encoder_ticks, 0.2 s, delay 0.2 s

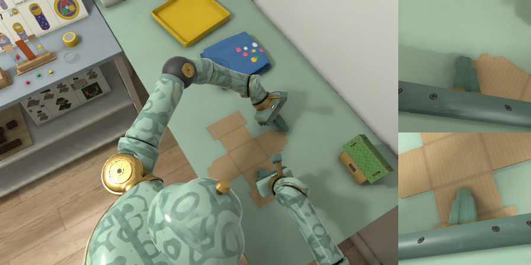R joints 71 15 -76 103 77 -72 -158, 470 108 17, 13 61 -78, 98 -20 0, 0. L joints -66 145 39 73 -3 40 -114, 645 186 15, 24 -70 -67, -95 -31 -1, 0. Torso joints 197. Base. Camera 136 -85 1058, 22 38 -90, 81 -59 -5
2853,2222,1183,3215,2923,1224,249,0,1296,3697,2488,2882,2019,2498,748,0,197,0,0,2048

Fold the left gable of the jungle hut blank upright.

2851,2220,1179,3210,2922,1222,249,0,1312,3691,2482,2913,2019,2481,760,0,196,0,0,2048
